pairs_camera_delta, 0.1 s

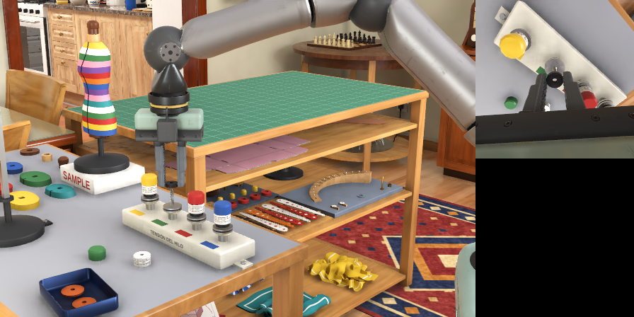R -115 35 1148, 0 96 29, 100 0 -2, 22. Base. Camera 465, 0 -96 -29

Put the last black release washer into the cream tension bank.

position x=+0 y=+1 z=+1 grip=-21 | base forward=+0 left=+0 turn_left=+0.0
